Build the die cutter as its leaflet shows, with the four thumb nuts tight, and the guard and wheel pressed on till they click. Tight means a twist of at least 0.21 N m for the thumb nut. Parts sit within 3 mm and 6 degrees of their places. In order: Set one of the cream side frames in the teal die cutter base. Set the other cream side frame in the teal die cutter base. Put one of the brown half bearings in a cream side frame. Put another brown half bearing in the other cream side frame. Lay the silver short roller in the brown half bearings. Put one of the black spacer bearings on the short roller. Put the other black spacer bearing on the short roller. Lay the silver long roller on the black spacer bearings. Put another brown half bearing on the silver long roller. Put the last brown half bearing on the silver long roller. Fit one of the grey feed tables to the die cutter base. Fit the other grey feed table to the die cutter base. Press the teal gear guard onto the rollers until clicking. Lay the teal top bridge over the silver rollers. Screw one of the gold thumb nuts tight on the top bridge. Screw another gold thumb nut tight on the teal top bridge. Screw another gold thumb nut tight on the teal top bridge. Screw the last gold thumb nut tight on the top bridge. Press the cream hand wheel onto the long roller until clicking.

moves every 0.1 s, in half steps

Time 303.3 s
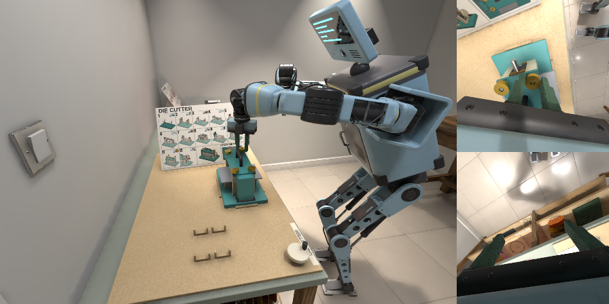C526 R575583545500600499489499401110e600560610 L513596456500600500589500455027e564537397

L502502499499606498500e499508498
L502502499499608498500
L502502499499610498500
L502502499499610498500e498508501
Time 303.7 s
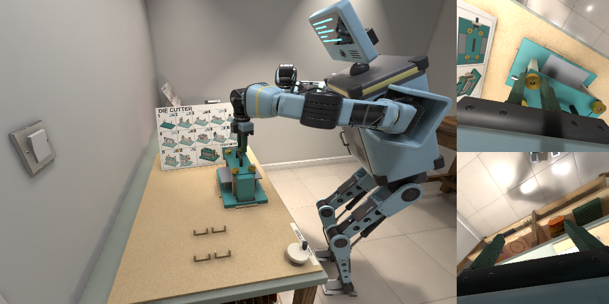C526 R574583545500600499489499401110e600560610 L513596456500600499537500407027e564540396

L502502499499608498500
L502502499500608500500
L502502499499608498500e500502500
L502502499499608498500
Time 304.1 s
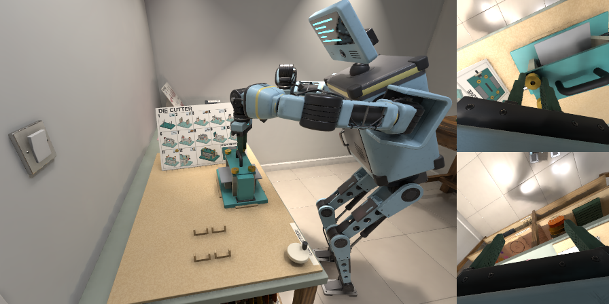C526 R574583545500600499489499401110e600560610 L513596455500600499448499415027e563541396

L502502499499608498500
L502502499500608500500
L502502499500608500500e498504501
L502502499499608498500
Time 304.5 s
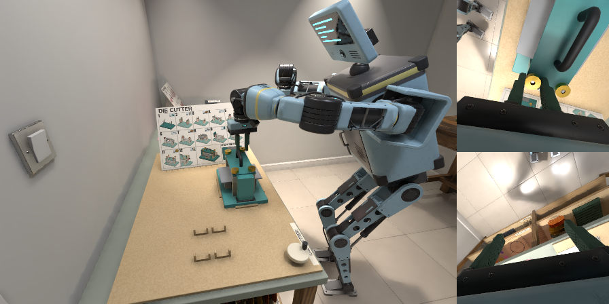C526 R574583545500600499489499401110e600560610 L513596455500600500402500481027e563542396

L502502499499608498500
L502502499499608498500e500504500
L502502499499608498500
L502502499499610498500
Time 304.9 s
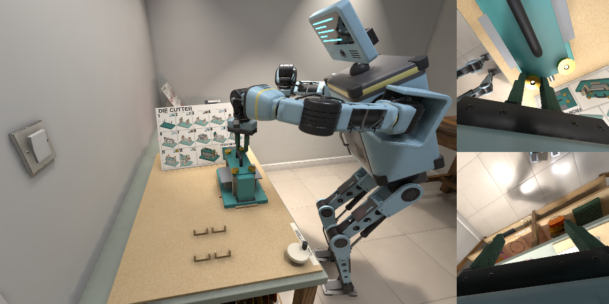C526 R574583545500600499489499401110e600560610 L513596455500600500414500551027e563544396

L502502499499608498500e500504500
L502502499499608498500
L502502499499608498500
L502502499499608498500e500504500
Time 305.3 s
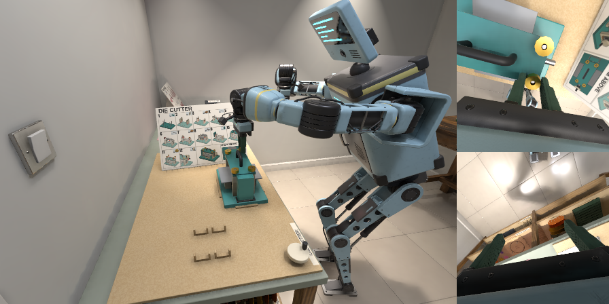C526 R574583545500600499489499401110e600560610 L513596456500600500480500598027e563545396

L502502499500608500500
L502502499500610500500
L502502499499602498500e499502503
L502502499497562499500
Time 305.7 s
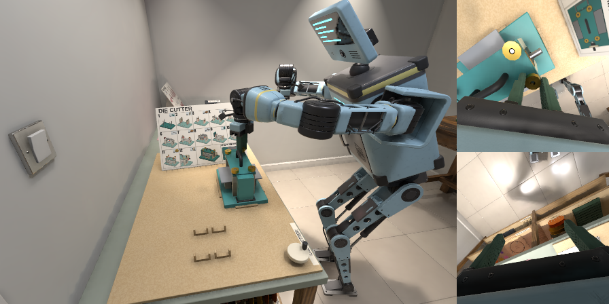C526 R574583545500600499489499401110e600560610 L513597456500600500561500579027e563546396

hold
L501502497500504500500
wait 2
L500500500500500500500
hold
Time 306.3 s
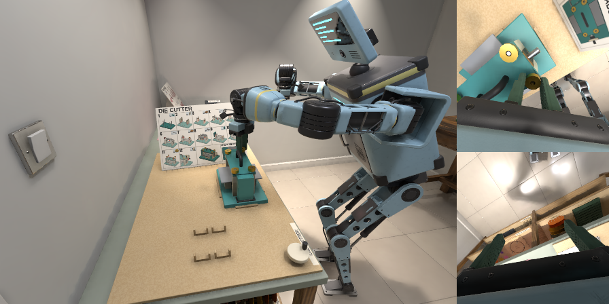C526 R574583545500600499489499401110e600560610 L513597456500600500565500576027e563546396

hold
hold
L501500497500452500514
L501500497500408500508
L502500499500394500500e499492503
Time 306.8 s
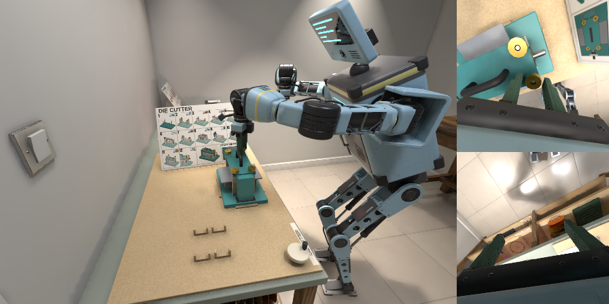C526 R574583545500600499489499401110e600560610 L513597455500600500535500594035e563546395

L500500500500390500500
L500498500500390500500
L500500500500388500500e499496503
L500500500498388501500
